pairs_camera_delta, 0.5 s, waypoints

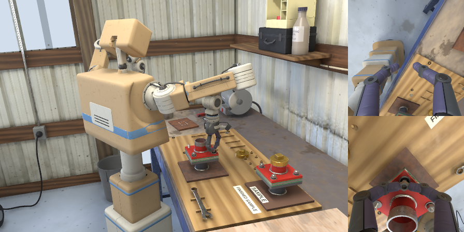R 183 160 1410, 7 95 31, -55 30 -78, 12, tips 0 -18 130, 0 11 131. L -189 -64 1813, 7 95 31, 74 -26 62, 27, tips 0 22 146, 0 -21 147. Base. Camera 740, -7 -95 -32

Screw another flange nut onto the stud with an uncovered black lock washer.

R: position x=+0 y=+4 z=+1 rotation rx=+0.1 ry=+0.0 rz=-0.1 grip=+6 thumb thumb_x=+0 thumb_y=-4 thumb_z=+0 index index_x=+0 index_y=+4 index_z=+0 | L: position x=+0 y=+0 z=+0 rotation rx=-0.1 ry=-0.2 rz=-0.5 grip=-1 thumb thumb_x=+0 thumb_y=+0 thumb_z=-1 index index_x=+0 index_y=-1 index_z=+0 | base forward=+0 left=+0 turn_left=+0.1
